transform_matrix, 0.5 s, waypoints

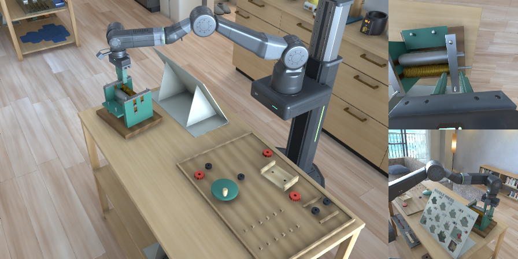R 724 -380 168, 0 0 -100, 16 -99 0, 29. Base. Camera 1235 1060 1073, -41 -66 -63, -85 53 0
matrix: 0.987 0.162 -0.002 0.724 0.162 -0.987 0.001 -0.380 -0.001 -0.001 -1.000 0.168; gripper: 0.029
base: 0.000 0.000 0.000

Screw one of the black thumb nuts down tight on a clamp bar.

matrix: 0.979 0.204 -0.005 0.717 0.204 -0.979 0.003 -0.356 -0.004 -0.004 -1.000 0.204
